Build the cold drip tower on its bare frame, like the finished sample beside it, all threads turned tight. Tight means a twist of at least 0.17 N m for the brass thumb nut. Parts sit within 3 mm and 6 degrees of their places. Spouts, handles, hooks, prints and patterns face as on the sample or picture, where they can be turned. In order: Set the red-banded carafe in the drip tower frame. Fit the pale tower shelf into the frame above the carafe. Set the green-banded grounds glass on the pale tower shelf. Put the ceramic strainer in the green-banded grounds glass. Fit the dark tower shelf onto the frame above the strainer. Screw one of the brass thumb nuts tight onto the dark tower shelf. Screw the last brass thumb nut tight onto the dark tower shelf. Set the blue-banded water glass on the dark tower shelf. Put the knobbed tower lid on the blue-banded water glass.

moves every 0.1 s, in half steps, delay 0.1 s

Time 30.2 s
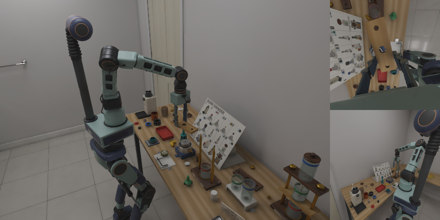C528 R516665523500600500422500437055e434567510

R523492395497520500500
R530494397497522500500
R537496404500522500500
R543502424500518500500
R548506448497512500500
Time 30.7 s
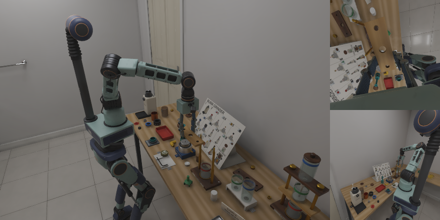C528 R524663495500600501411500454055e437575502

R545506480496506498500
R538506501498504497500
R521504504499502498500
hold
hold
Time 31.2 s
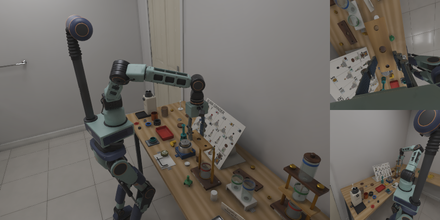C528 R534665491500600500409500459055e447581499

hold
R516502508
R534504515
R546506520
R547508522500500497500
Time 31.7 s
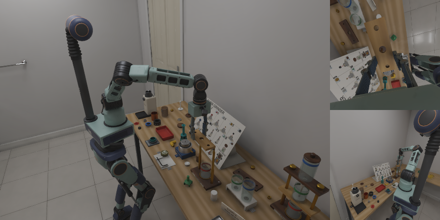C528 R538665493500600500409500459055e450583499

R536514518
R521520511
R508522504
R503522500
R500520500
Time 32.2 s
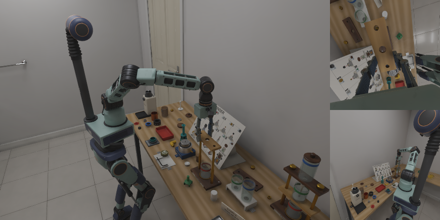C528 R545671496502600500409502459055e457587499

R500522500
R500522500
R500522500
R500520500
R501518502
